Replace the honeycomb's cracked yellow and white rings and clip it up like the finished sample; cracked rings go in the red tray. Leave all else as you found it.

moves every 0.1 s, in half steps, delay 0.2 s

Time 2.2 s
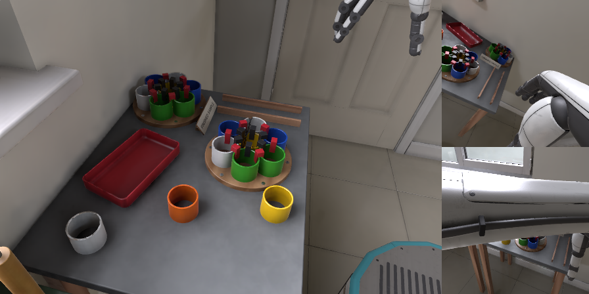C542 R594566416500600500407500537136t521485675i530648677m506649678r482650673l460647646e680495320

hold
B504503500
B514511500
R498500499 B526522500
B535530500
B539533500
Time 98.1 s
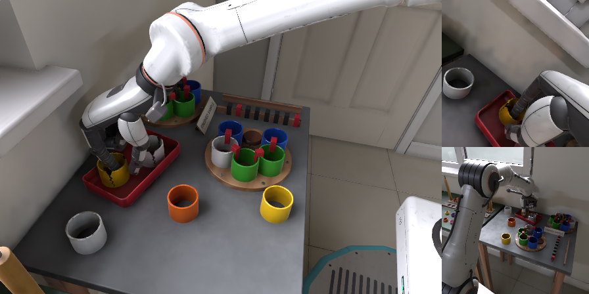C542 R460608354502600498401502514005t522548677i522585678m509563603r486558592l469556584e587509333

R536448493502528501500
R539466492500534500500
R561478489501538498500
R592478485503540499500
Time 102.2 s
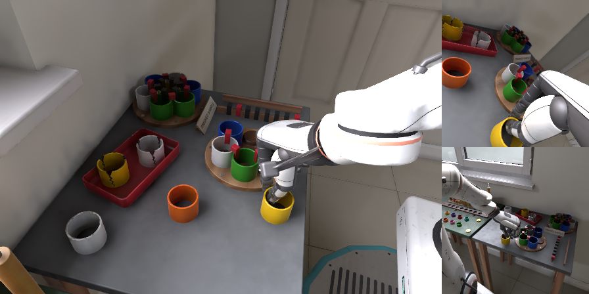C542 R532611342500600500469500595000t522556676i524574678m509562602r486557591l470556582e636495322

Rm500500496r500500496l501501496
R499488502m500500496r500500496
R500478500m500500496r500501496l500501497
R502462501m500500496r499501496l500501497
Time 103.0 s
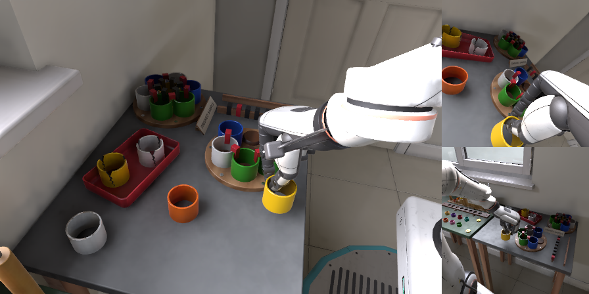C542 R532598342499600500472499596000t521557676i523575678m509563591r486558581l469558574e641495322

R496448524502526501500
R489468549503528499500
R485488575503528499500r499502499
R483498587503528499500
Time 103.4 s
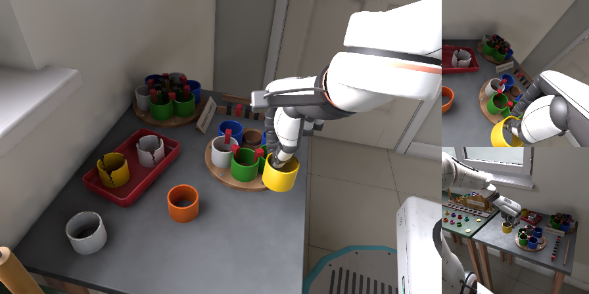C542 R531589350499600502491498600000t521557676i523575678m509564589r486560580l469559572e639495322

R485500588504528501500
R485500588504528501500
R485500588504528499500
R487506576504528499500
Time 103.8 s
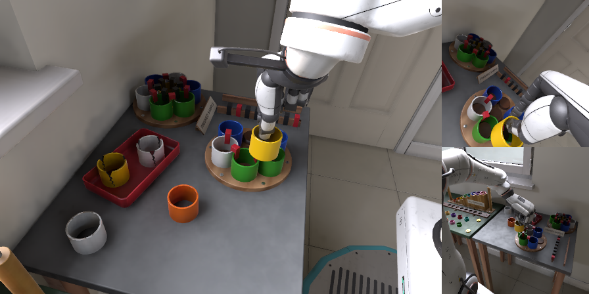C542 R527589367499600502510498600000t521557676i523575678m509564589r485561580l469559572e628495322

R489512556506526500500
R496510530
R499504510504506501500
R501498503502502501500
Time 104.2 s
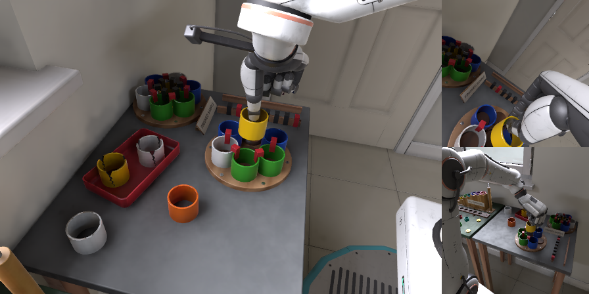C542 R525591379500600505526495596000t521557676i523575678m509564589r485561580l469559572e618497325

hold
hold
R503516499499500497500
R503530499499500496500
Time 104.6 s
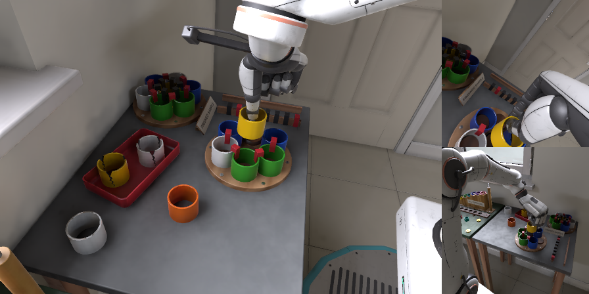C542 R525591379500600505527495596000t521557676i523575678m509564589r485561580l469559572e617497325

R502532501
R502526501
R504530501
R502534501
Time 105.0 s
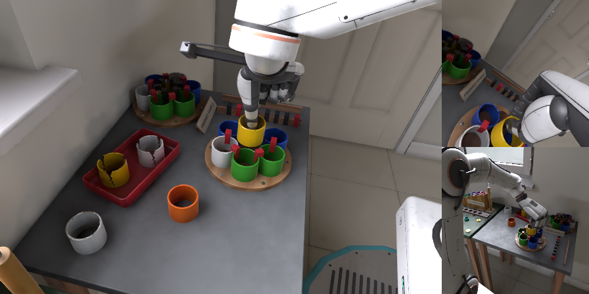C542 R525598379503600505527494596000t521557676i523575678m509564589r485561580l469559572e614497325

R502534501
R502532501
R502526501
R500518500
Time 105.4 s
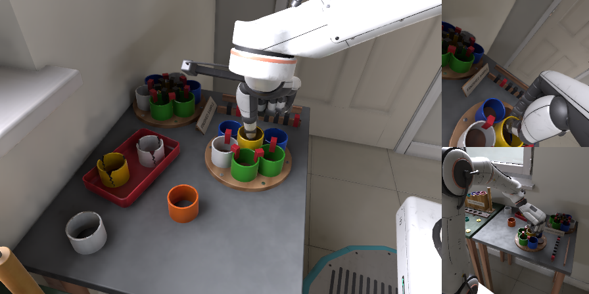C542 R525605379503600505527494596000t521557676i523575678m509564589r485561580l469559572e611498326

R503510499
R503504499
hold
R502500501
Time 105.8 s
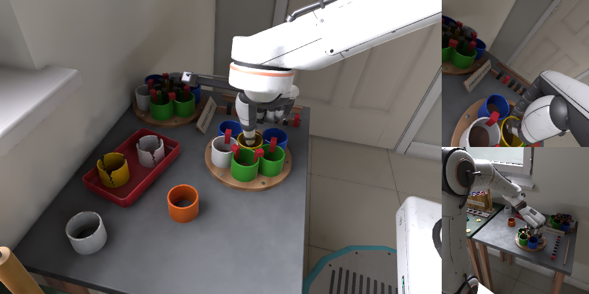C542 R525608379502600505527494596000t521557676i523575678m509564589r485561580l469559572e610498326

R502500501498500499500
hold
hold
Rt503511497i502488496
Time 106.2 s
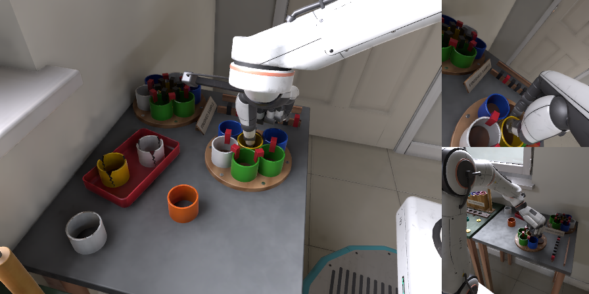C542 R525608379503600504527495596000t521557676i523575678m509564589r485561580l469559572e610498326

Rt501504499i501496499
Rt500499500i500501500
Ri500501500
Rt500498500i500502500
Rt500498500
Rt500494500i499507500m500499502r500499502l500499502
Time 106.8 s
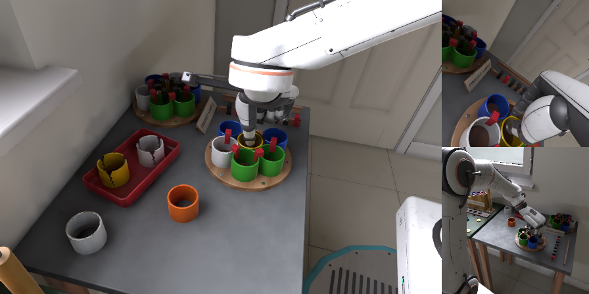C542 R525608379503600504527495596000t521554676i523577679m509564589r485561580l469559572e610498326

Rt500493500i498508499m500500503r500500505
Rt500496500i499506500m500498510r500498505l501497507
Rm500499506r500498509l501499504
Rm500496507r500498508l502497505
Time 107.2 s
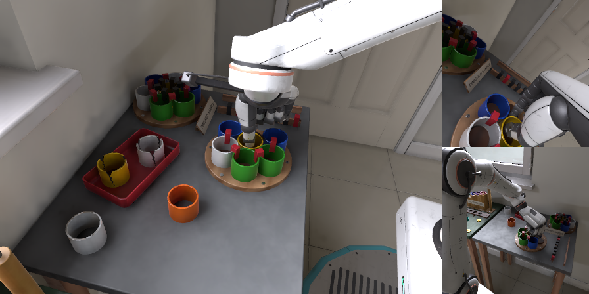C542 R525608379503600504527495596003t521548676i522584678m509563593r485560584l469558575e610498326

R502496501m500498505r500499506l501498504
R502494501m500499505r500500503l501498504
R500488500r500500502
R500478500500498500500m500501502r500499502l501500502
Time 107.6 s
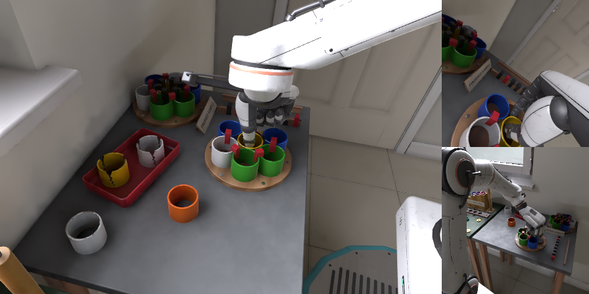C542 R525608379503600504527495596002t521549676i523585679m509560602r486558592l470554581e610498326

R502456501500490500500m500501502l501501502
R501440498500482500500
R489442488499472502500m500501502l500501501
R475458474499466502500
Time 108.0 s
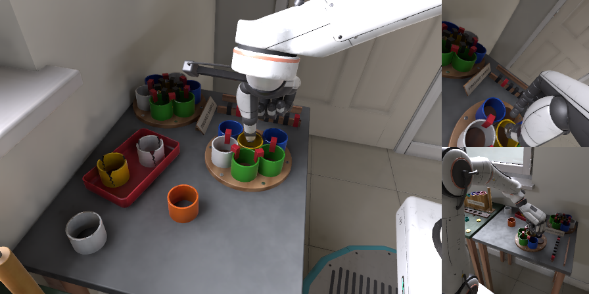C542 R525599379503600505520495598002t521549676i523584679m509561604r486557594l470555584e615497325

R455478457498464499500
R440494446498464499500
R434500439497464501500
R433500437497464501500
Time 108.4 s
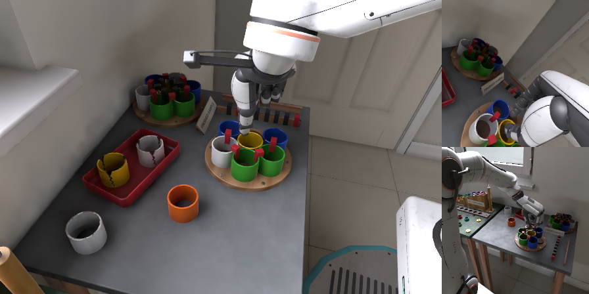C542 R514594369502600504490496599003t521549676i522584679m509561605r486557594l470555584e618496323

R433498437497464503500
R433500437497464503500
R432500439497464503500
R433504437497464501500
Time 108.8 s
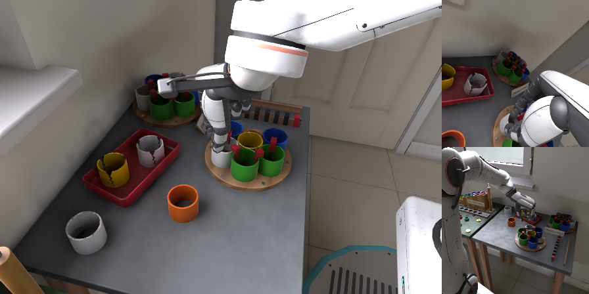C542 R501594357501600503467497594003t521549676i522584679m509561605r486557594l470555584e614497322

R433504437497462501500
R434506439497462503500
R434508439497464503500
R434508439497464503500
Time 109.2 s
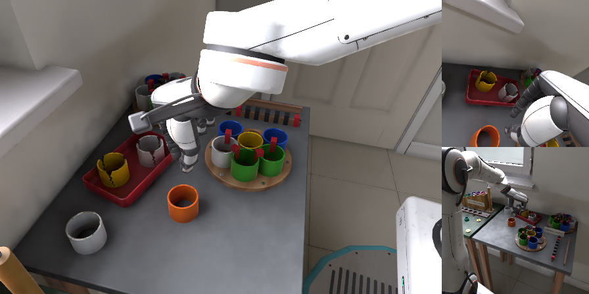C542 R486595343501600503442498582003t521549676i522584679m509561605r486557594l470555584e607499321

R432510439495464502500
R432512439496464501500
R434514439497464501500
R436516440497464503500
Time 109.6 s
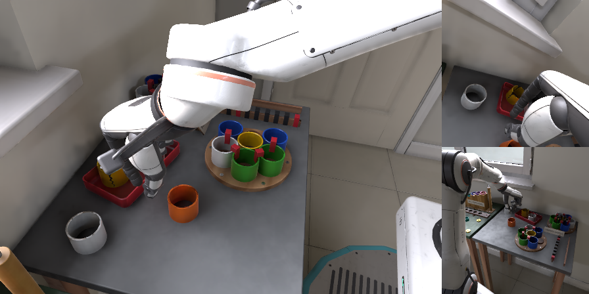C542 R469598327501600502420500561003t521549676i522584679m509561605r486557594l470555584e598503319

R444514449497464503500
R456510462497466503500
R477504480497478503500
hold
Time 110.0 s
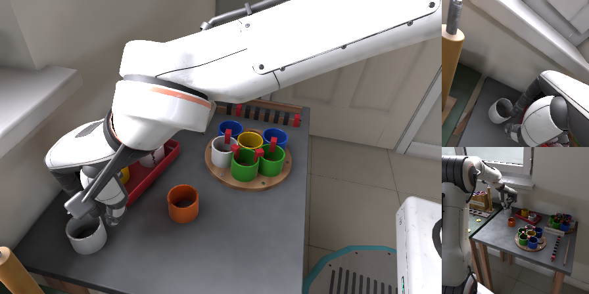C542 R459601318501600501408500540003t521549676i522584679m509561605r486557594l470555584e589507318

hold
hold
R501520503
R502538505
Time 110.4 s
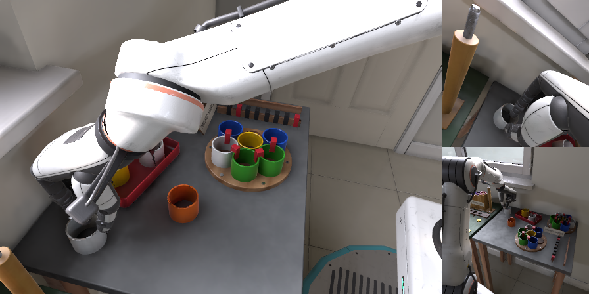C542 R458601317500600500407500537003t521549676i522584679m509561605r486557594l470555584e589507318

R503542503
R503532503
R502522501
R502512501
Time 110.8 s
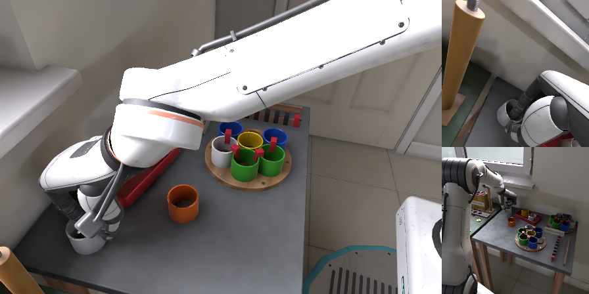C542 R458610317500600500407500537003t521549676i522584679m509561605r486557594l470555584e587508318

R502502501
hold
hold
R502498501t500502500i500496500
Rt500504500i500494500
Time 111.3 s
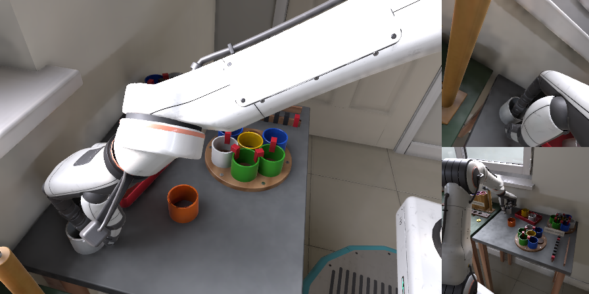C542 R458611317500600500407500537003t521549676i522584679m509561605r486557594l470555584e587509318

Rt500504500i500494500
Rt500504500i501493499
Rt500504500i501494499
Rt500504500
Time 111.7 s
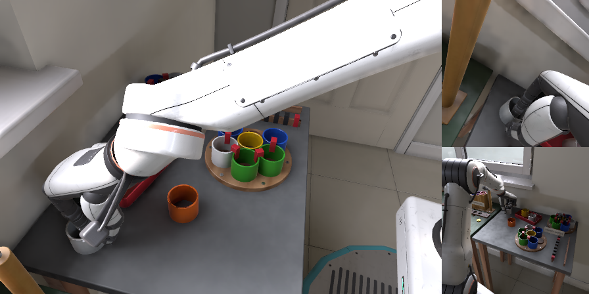C542 R458611317500600500407500537000t521553676i523577678m509561605r486557594l470555584e586509318

Rt500500499i500499500
Rt501506498i501494498m500500498r500501498l501500499
Rt501511496i502488495m500499495r500500496l501501496
R502488501t502515495i503485494r500500496
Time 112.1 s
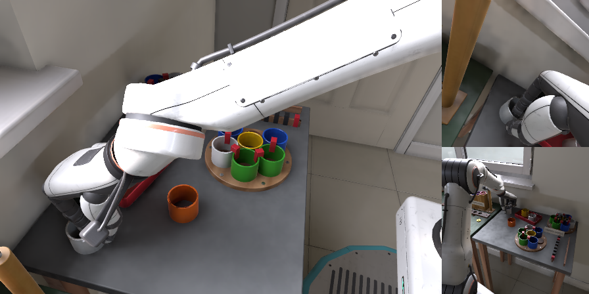C542 R458611317500600500407500537000t521554676i523575678m509561605r486557594l470555584e586509318

R502476501m500500495r500500496l501501496
R502460501t501515495m500500495r500500496l501501497
R502448501r500500496l501501497
R502438501500496500500m500500496r500501496l500501497
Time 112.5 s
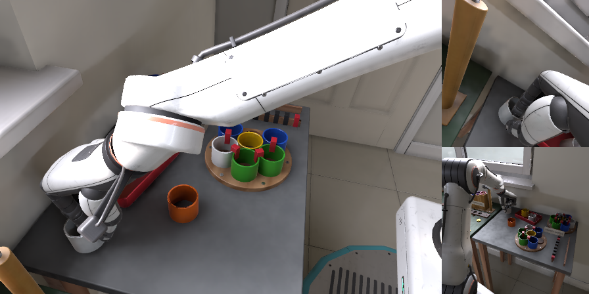C542 R458607317500600500407500537000t522556676i524574678m509561599r486557588l470557579e588508318

R507438504500490500500m500500496r500501496l500501497
R523454520499486502500
R543474540499484502500t502514496m500501496r500501496l500501497
R562482559499482502500
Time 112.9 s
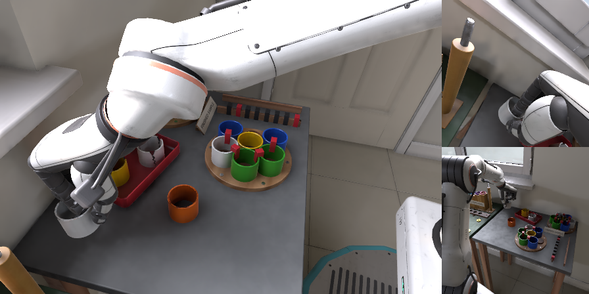C542 R460595319499600500405499531000t521556676i524574678m509561594r486558584l470558575e593505319

R571480569499480504500
R575482572499482504500m500502498r499502498l500501499
R577486573499482502500
R579488572500482500500
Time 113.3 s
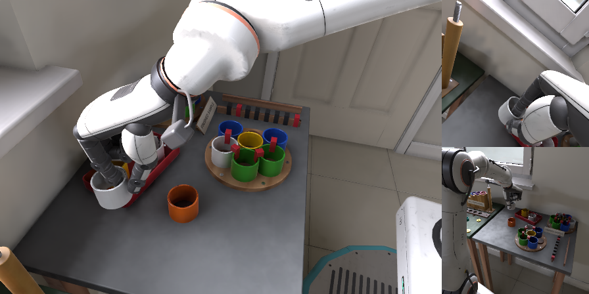C542 R474592332496600500402496518000t521556676i524574678m509563591r486559581l469559573e608499324

R578488573500482500500
R578492573500482500500
R578494573499482502500
R577496573499482502500
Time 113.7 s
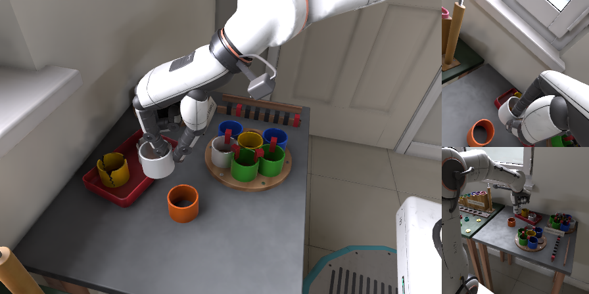C542 R490590348494600500400494504000t521556676i524574678m509564590r486560580l469560573e622496325

R578498573500480500500
R577500573498480499500
R577500573498482499500
R577500573498482499500
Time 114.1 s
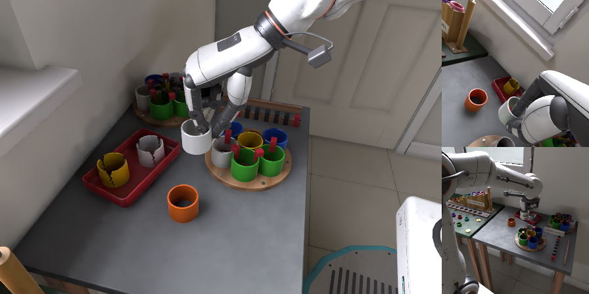C542 R506589364492600499401491490000t521556676i524574678m509564590r486560580l469560573e629495324

R578500573498480499500
R578500573498480499500
R575502570499482497500
R564510560499482497500
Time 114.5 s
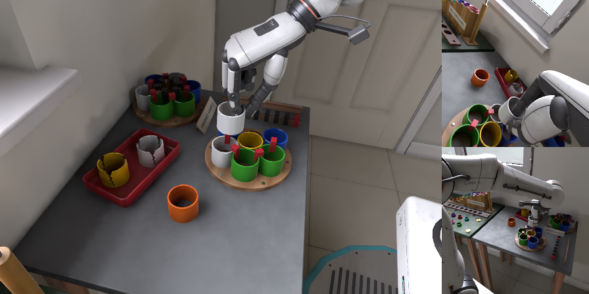C542 R523589380489599497403489476000t521556676i524574678m509564590r486560580l469560573e629495326

R549514549499482497500
R529510527499488497500t503514495r500502499
hold
hold
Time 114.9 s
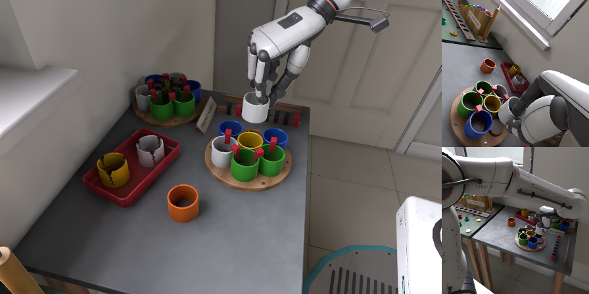C542 R533591390489599495407488466000t522556676i524574678m509564590r486560580l469560573e627496331

hold
R502500501
R500502500499500497500
R497516503499500491500
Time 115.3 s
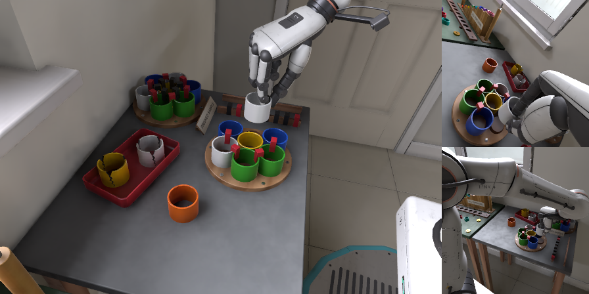C542 R533591390490599495407489465000t522556676i524574678m509564590r486561579l469560573e626496331

R492530504501500485500
R495532502499500489500
R498526499
R503528499
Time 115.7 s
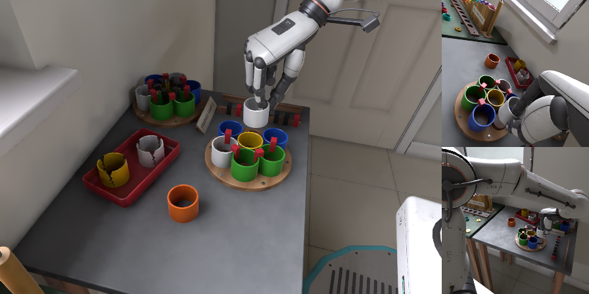C542 R532596390498600495406496465000t522556676i524574678m509564590r486561579l469560573e623497335

R503532499
R502534501
R500534500
R501528498
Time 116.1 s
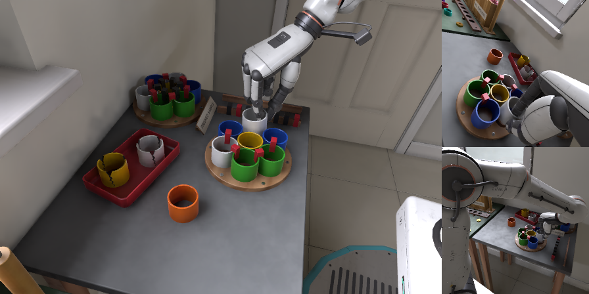C542 R532603391498600494406496465000t522556676i524574678m509564590r486561579l469560573e621497337

R501518498
R502508501
R503506499
hold
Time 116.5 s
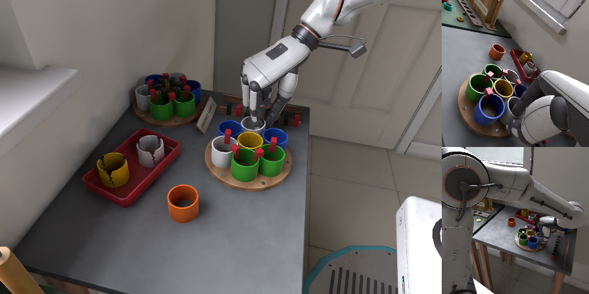C542 R532608391497600494406496465000t522556676i524574678m509564590r486561579l469560573e620498339

hold
R500498500
hold
Rt503510496i501489496
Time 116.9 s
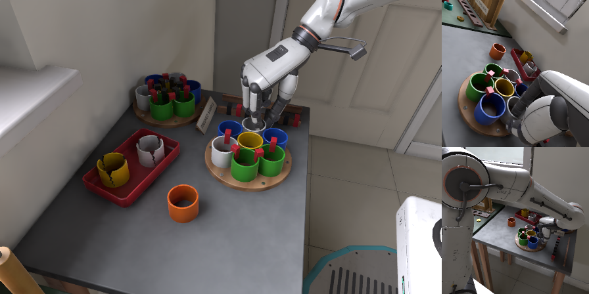C542 R532608390497600495406496465000t522556676i524574678m509564590r486561579l469560573e620498339

Rt501504499i500496499
Rt500499500i500501500
Rt500499500i500501500
Rt500499500i500502500
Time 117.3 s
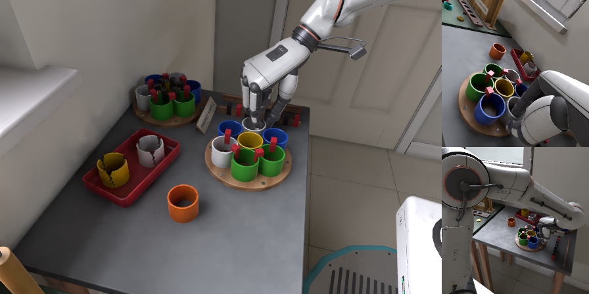C542 R532608390497600495406496465000t522554676i524575678m509564589r486561579l469560573e620498339

Rt500498500i500502500
Rt500495500i499507500m500499502r500499502l500499502
Rt500494500i499508500m500501505r500500505l500500504
Rt500497500m500498509r500499506l500498505
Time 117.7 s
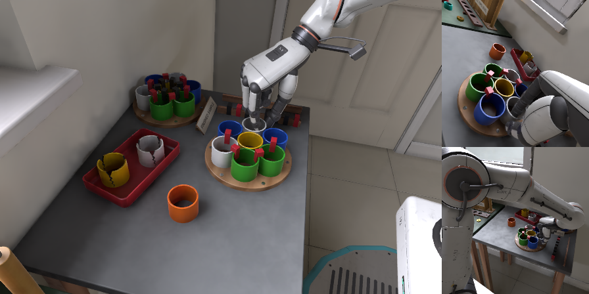C542 R532608390497600495406496465000t521552676i524578678m509564590r486561580l469560573e620498339

Ri499503500m500499505r500495507l501497508
Ri499501500m499498509r500497508l502496505
Rm499500508l501499503
R502496501r500501504l501500502
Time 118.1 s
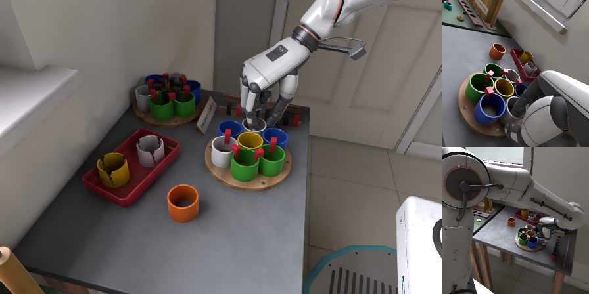C542 R532608390497600495406496465003t521549676i523584678m509562598r486557589l469556581e620498339

R502488501m500500503r500500503l500500503
R501476498500502500500t500496500i499504500
R501456498500510500500t500490500i499509500
R500442500500518500500t500487500i499513500
